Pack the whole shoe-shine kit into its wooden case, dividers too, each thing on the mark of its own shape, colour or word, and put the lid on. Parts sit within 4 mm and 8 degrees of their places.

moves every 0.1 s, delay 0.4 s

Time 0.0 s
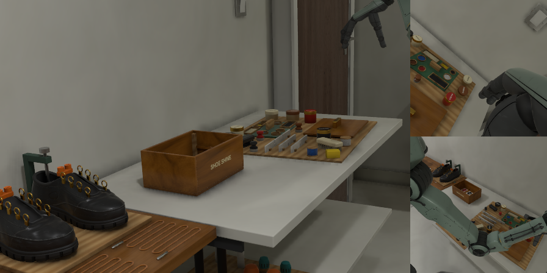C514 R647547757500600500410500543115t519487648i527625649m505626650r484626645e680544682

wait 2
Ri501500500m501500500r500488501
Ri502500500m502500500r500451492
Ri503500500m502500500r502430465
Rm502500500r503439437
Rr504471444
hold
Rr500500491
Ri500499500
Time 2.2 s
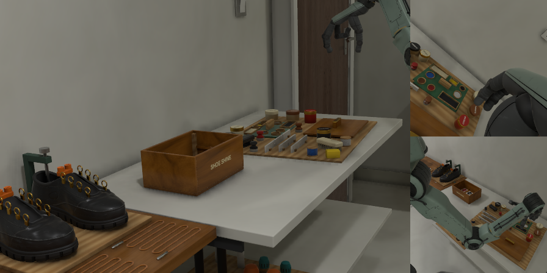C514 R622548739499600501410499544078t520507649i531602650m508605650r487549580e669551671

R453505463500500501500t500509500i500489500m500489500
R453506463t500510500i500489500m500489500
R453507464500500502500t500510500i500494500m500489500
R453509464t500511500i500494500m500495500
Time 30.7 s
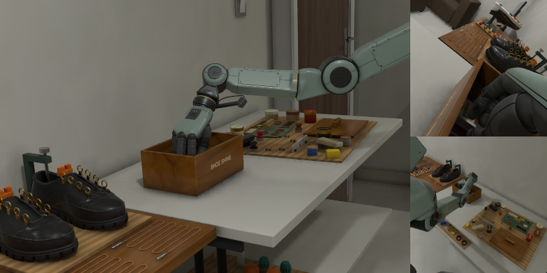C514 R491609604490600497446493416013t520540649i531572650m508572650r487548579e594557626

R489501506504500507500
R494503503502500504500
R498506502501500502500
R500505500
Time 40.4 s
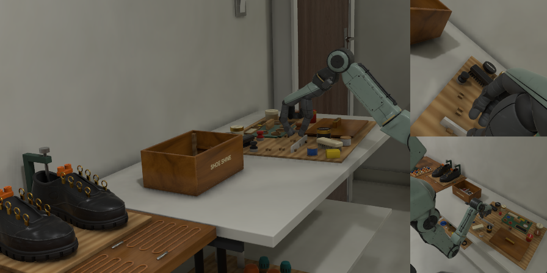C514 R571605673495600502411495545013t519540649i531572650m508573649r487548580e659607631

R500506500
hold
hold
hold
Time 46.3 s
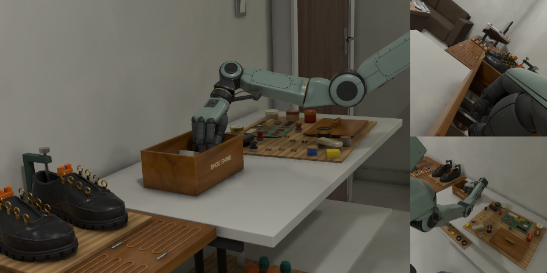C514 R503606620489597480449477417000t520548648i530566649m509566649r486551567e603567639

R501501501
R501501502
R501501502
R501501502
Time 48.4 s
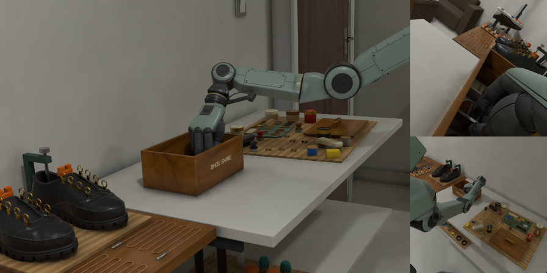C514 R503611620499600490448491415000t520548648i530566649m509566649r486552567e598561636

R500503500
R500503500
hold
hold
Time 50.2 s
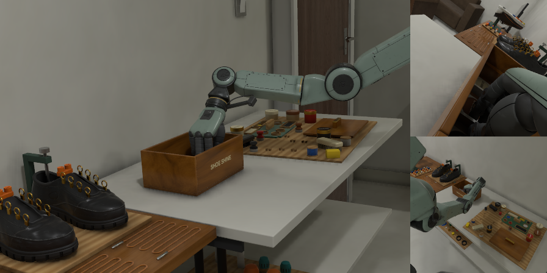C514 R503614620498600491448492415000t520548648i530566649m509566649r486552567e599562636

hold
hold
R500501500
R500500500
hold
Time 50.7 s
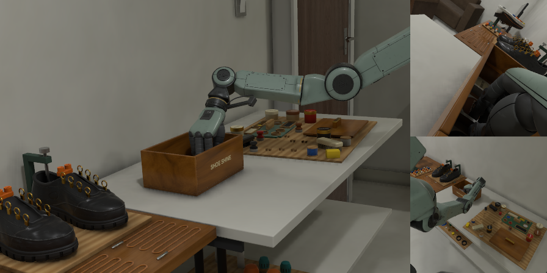C514 R502614620498600491448492415000t520548648i530566649m509566649r486552567e598562636

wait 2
Rt501517494i499492497m498491496
Rt500505498i500498499m499497499
Rt500499500i500501500m501500500
Rm501501500
Ri500501500
Rt500500499i500501500m500501500
Rt500497500i500503500m500503500
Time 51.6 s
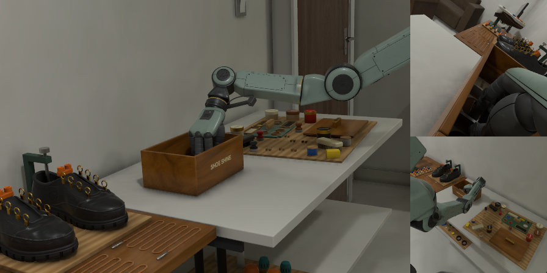C514 R502614620499600491448492415000t520547648i530567650m508566649r486552567e599562636

Rt500496500i499504500m500504499
Rt500497500i500502500m500503499
Rt500497500m499501500r500498505
Ri501500500r501497508
R500498500m499500501r501498509
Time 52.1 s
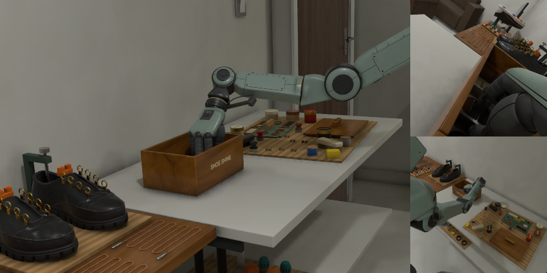C514 R502614620499600491448492415006t520544648i530570650m510569649r486552567e599562636

R500494500r501499507
R500487501t500499501m500501501
R501478502r500500503
R502466504
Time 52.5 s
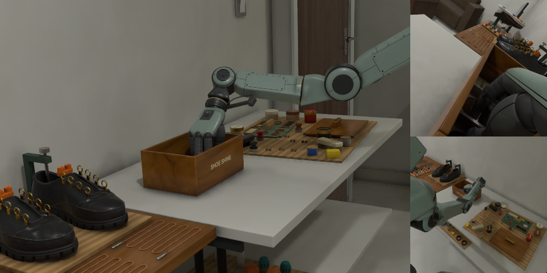C514 R502614620499600491448492415011t519541648i530571650m509571649r486549573e599562636

R502458506
R503457508
R503463508
R502474507
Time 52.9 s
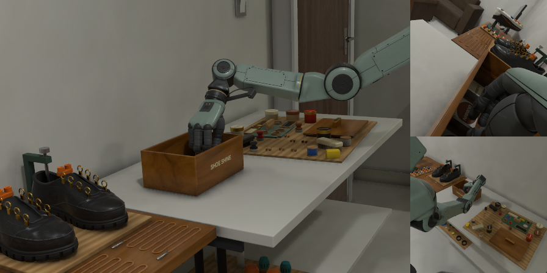C514 R503607621498600491448492415013t519540649i531572650m509572650r487549579e598562636

R501486505
R501495502500500499500
hold
hold
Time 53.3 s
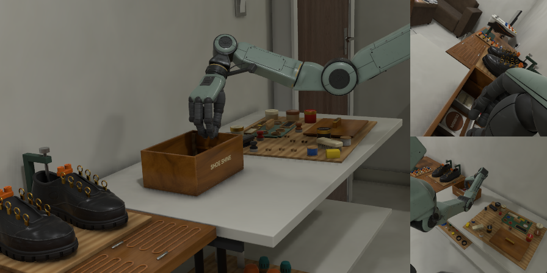C514 R504589624498600491448492415013t519540649i531572650m509572650r487549580e597558638

Ri500501501
Rt500493501i500510502m499495496
Rt499477503i498527504m498483480
Rt500459501i494541501m499478458
Rt501455498i494541497m500485453
Rt501468496i494528495m501496464
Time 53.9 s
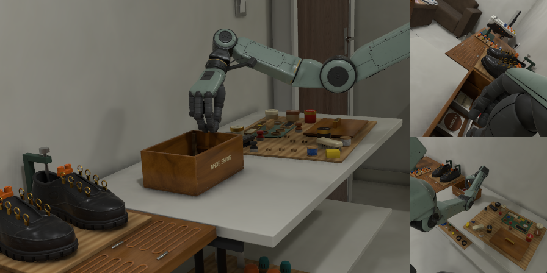C514 R504587625499600491448492415013t519540649i531572650m509572650r487549580e596557639

Ri494513496
hold
Rm500502496
R501500502499501500500t500505501i499498501
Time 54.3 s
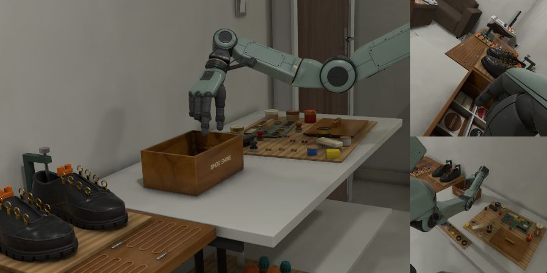C514 R504587625499600491448492415059t519503651i526612652m507550610r487549580e596557639

R504501510498504500500t500509501i499494501
R507501522498508500500t500512501i500491501
R513502538496513499500t500511500i500490501
R517502550494518499500t500511500i500490500
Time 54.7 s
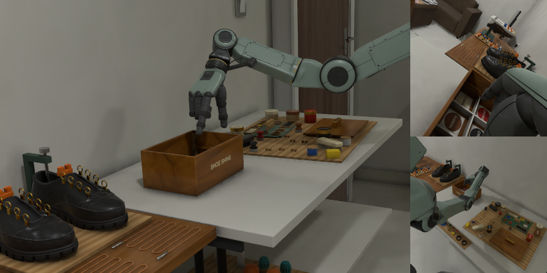C514 R504587625499600491448492415081t520488648i520624649m507551593r487549580e596557639

R520504558493521499500t500511500i500490500
R522504562492522499500t500511500i500489500
R522504563492523499500t500505500i500489500
R522504562493523499500t500503500i500495500
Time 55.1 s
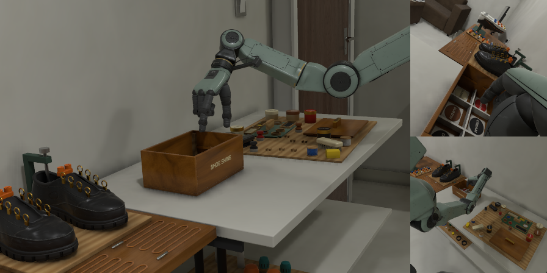C514 R507587634498599488438489422065t520500649i520615650m507553590r487549580e601562644

R522504561493522498500t500503500i500496500
R522505561493522498500t500506500i500494500m500500499r500500499
R522504562494522499500t500499500i500498500r500499500
R523505562493523499500t500501500i500499500
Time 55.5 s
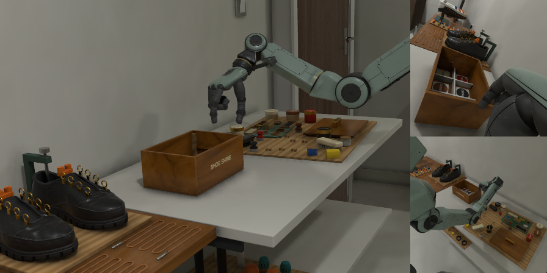C514 R516589657494597478418483445048t520511649i520603650m507553590r487549580e614573656

R522504561493523499500t500499500i500502500r500500501
R522505561493523499500m500500501
R522506561494523499500
R522506561494522498500
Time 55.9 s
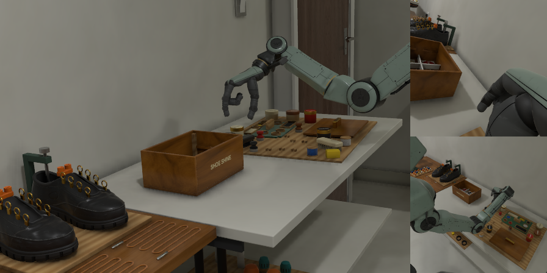C514 R527591688485594470404480483040t520516649i520595650m507553589r487549579e625578665

R522505560494522499500
R522505561494523499500
R522506560493523499500
R521506560493523499500
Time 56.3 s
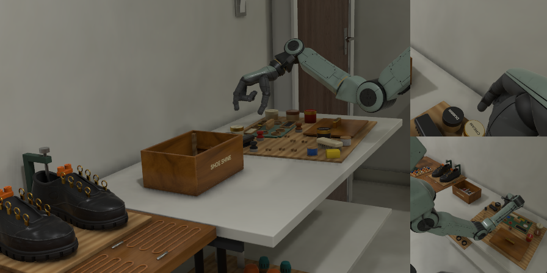C514 R537592715475591467404481521041t520515649i520597650m507553590r487548580e635580673

R521507560494523499500
R522508560494523498500
R522508560494523498500
R520509558494523499500
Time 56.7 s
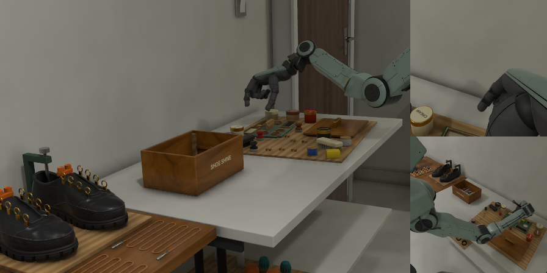C514 R548595742465587466417487554042t520515649i520597650m507553590r487548580e641577681

R519511554495521499500
R516511546496518499500
R510511531497512499500
R505510516499507499500
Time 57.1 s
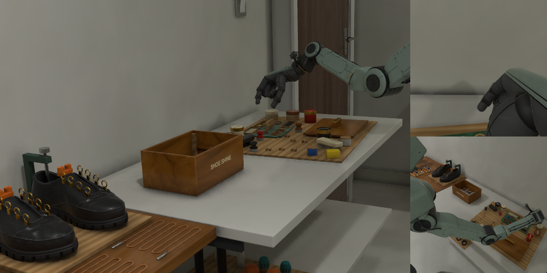C514 R558598769455584471440496580042t520515649i520597650m507553590r487548580e645570690

R501505506
R499501501501501499500
hold
hold
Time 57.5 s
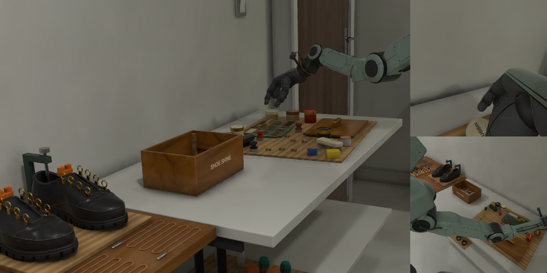C514 R565603789449582476463504593042t520515649i520597650m507553590r487548580e646560698

R500505500
R500510500
R500512500
R500513500
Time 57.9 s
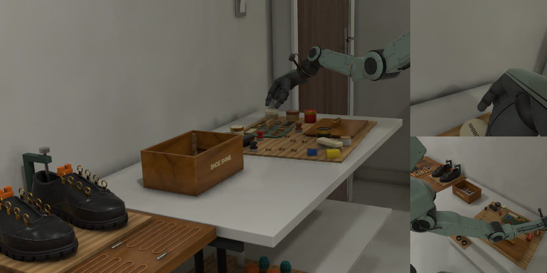C514 R566604790449583478465504594042t520515649i520597650m507553590r487548580e646559698

R500510500
R500507499
hold
hold
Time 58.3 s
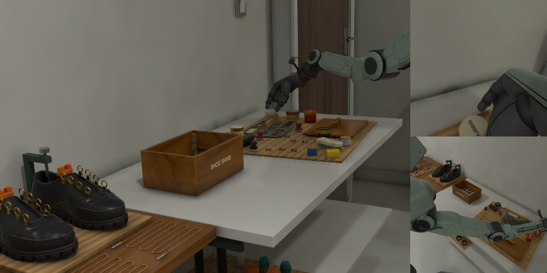C514 R566607790449583478465504594042t520515649i520597650m507553590r487548580e646559698

hold
R500500500t500503500i500497500
Rt500505500i500495500
hold
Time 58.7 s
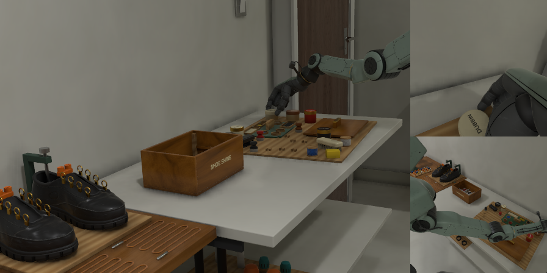C514 R566611790449583478465504594042t520515649i520597650m507553590r487548580e646559698

Rt500504500i500495500
Rt500504500i500495500
Ri500495500
Rt500499500i499500500
Rt500506499i500494499m500500499r500500499
Rt500513498i501487498m500499496r500500496
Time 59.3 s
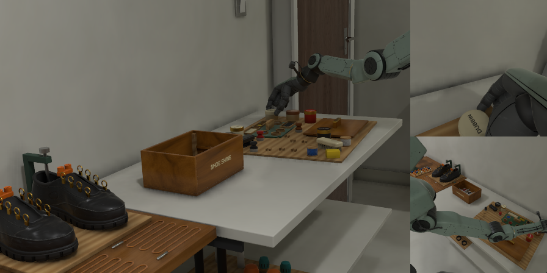C514 R566611790449583478465504594035t520519649i520593650m507553590r487548580e646559698

Rt501519497i502482497
R500497500i502483497m500500496r500500496
R500492500t501519497i502482497m501500496r500500497
R497486492500499500500r500500497
R492481479500496500500m500500496r500500497
R486480464500492500500i503481496m500500496r500500497
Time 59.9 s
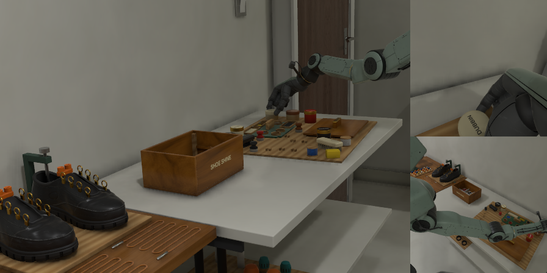C514 R566611790449583478465504594030t519522649i520589650m508552587r487549577e646559698

R480480451500489500500r500501497
R477483443500487500500m500500496r500501497
R477485441499487500500
R477487441499487500500i502482496m500501497r500501498
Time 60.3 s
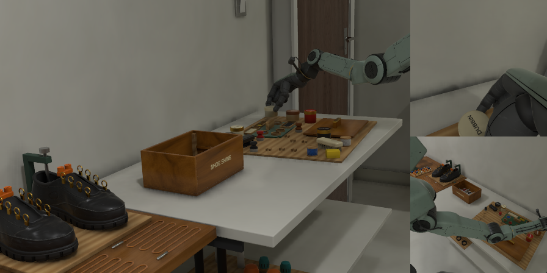C514 R564606786449583477463504593030t519522649i519589650m508552583r487549573e646563695

R476488440499486500500
R476489440499486500500
R476489440499486500500m500501499r499502499
R475489439499486500500
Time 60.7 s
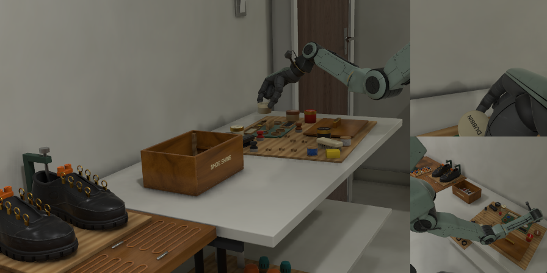C514 R555598763454583469448503585030t519522649i520588650m508552578r487550570e643574685

R476491439499486500500
R476491440499486500500
R475491439499486500500
R475492439499486500500
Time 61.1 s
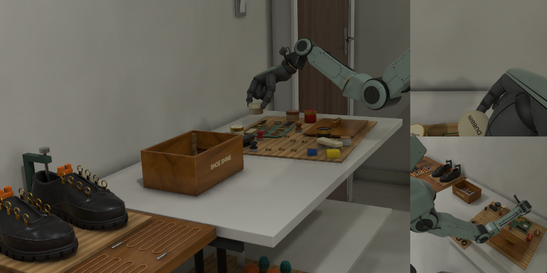C514 R544593736461583461432503574030t519522649i519588650m508553576r487551568e639579676

R476492440499487500500
R476492440499487500500
R476492440499487501500
R477493440500487501500
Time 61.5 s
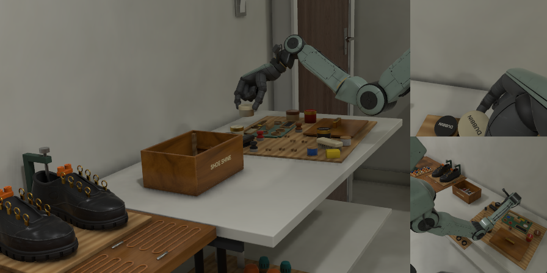C514 R535590713469583454420504560031t519522649i519588650m508554575r486552568e632581668

R477494440500487500500
R476494440499487500500
R476494440499487500500
R476494440500487500500
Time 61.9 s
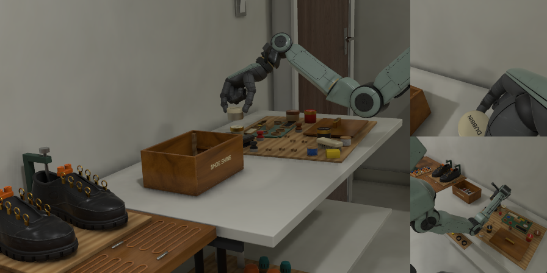C514 R522586683480583448409504541031t519522649i519588650m508554575r486552568e625581660

R476494440500487500500
R477495440500488500500
R476496440499488501500
R476497440499488501500
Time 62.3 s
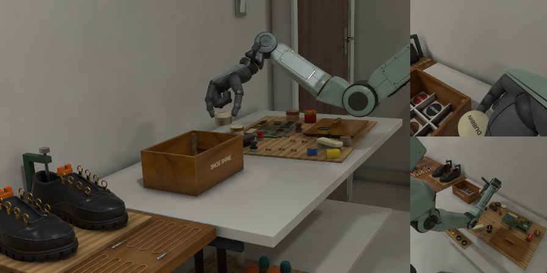C514 R512584656491583445402504522031t519522649i519588650m508554575r486552568e616577651

R476498440500488501500
R478499443500488501500
R480501448500489500500
R484504460500492500500
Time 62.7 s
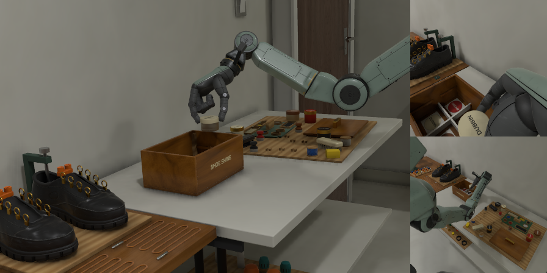C514 R501582629503583444400504502031t519522649i519588650m508554575r486552568e605570642

R489506475500496501500
R494506488500498501500
hold
R500500501
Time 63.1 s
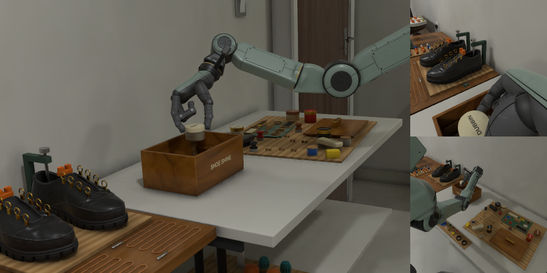C514 R491582604513583446402505483031t519522649i519588650m508554575r486552568e595557632

hold
hold
R500504499
R500510499499500500500
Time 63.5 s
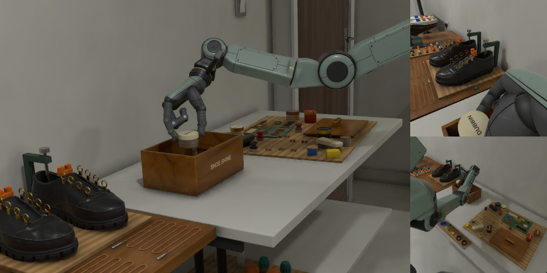C514 R488584596516583447403504478031t519522649i519588650m508554575r486552568e592552628

R500518499
R500524500
R500528500
R500529500
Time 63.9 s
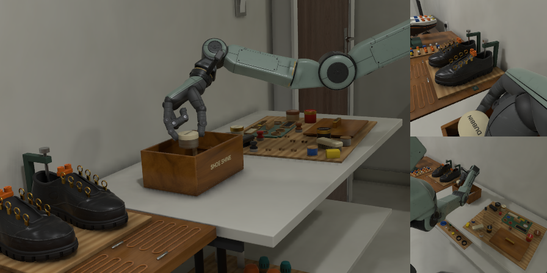C514 R488584596515583447402504478031t519522649i519588650m508554575r486552568e592553628

R500527500
R500523500
R500519499
R501515498
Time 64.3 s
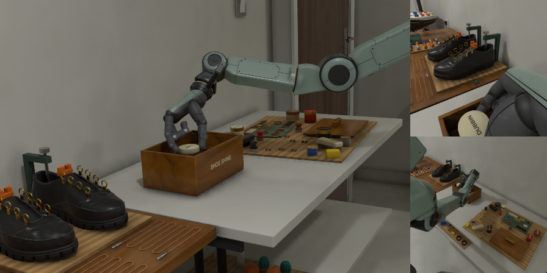C514 R488595596516583446403504478031t519522649i519588650m508554575r486552568e593554628

R501512497
R501510497
R500507498
R500505500
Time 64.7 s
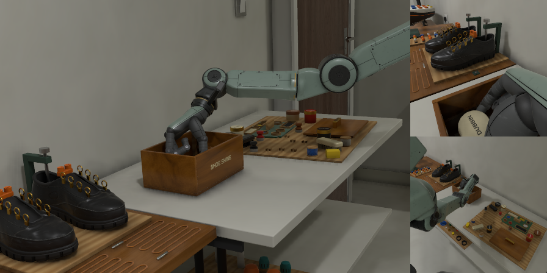C514 R488605596516583446403504478031t519522649i519588650m508554575r486552568e593554628

hold
hold
hold
Rt500510499i501491499
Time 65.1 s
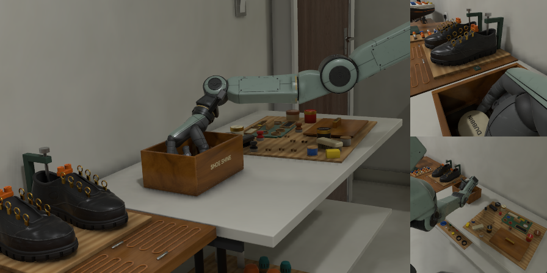C514 R488610595516583446403504478031t519522649i519588650m508554575r486552568e593555627

Rt499500500i500499500
Rt500499500i500501500
hold
Rt500499500i500501500
hold
Rt500496500i500504500
hold
Rt500498500m500499502r500499502
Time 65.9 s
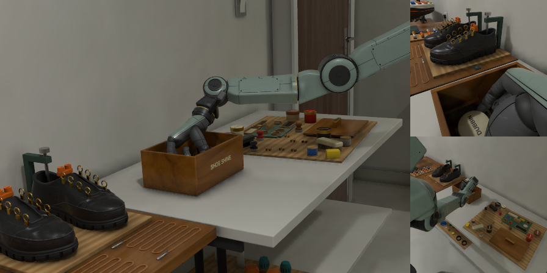C514 R488611595515583446403504478035t519519649i519591650m508554575r486552568e593555627

Rm500499507r500498506
R500499500t500501500
R500496502m500500507r500499506
R499491504t500501500m500500507r501499506
R499488504m500500506r501499505
R499484503m500500505r501499504
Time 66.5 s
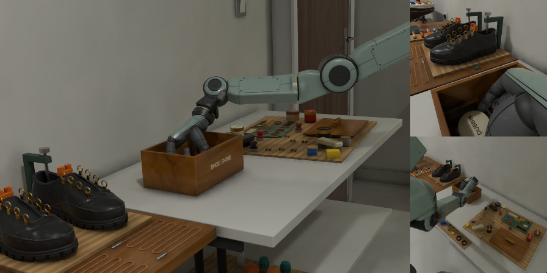C514 R488611595516583446403504478038t519516649i519594650m508553580r486551571e593555627

R500481502r500499502
R501475502
R502471503500501499500
R507472511499502499500
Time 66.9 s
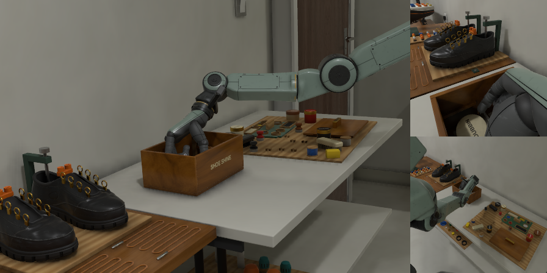C514 R488606596515583446402504478037t519517649i519594650m508553588r487549578e593554628

R514477522499503500500
R519482531499504500500
R524486538499505500500
R529490546499506500500
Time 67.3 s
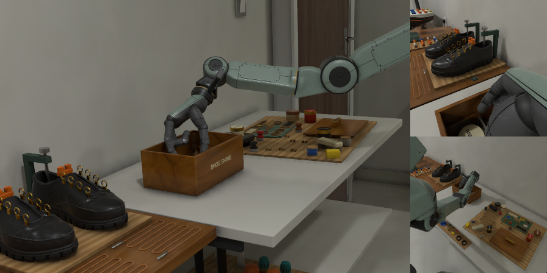C514 R489595597515583446402504479037t519517649i519595650m508553590r487548580e594556628

R533493551498507500500
R534495553498507500500
R534497554498507499500
R534498554498507499500
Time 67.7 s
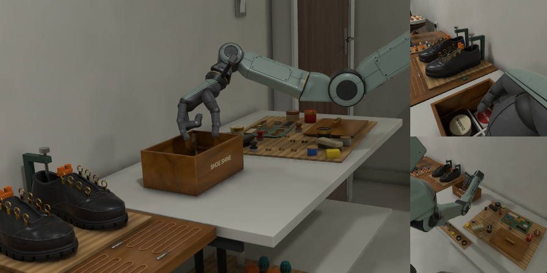C514 R498587612510582444401503487037t519517649i519595650m508553590r487548580e601566634

R534500554499507499500
R534501554499508499500
R534501554499508500500
R534502554499507500500
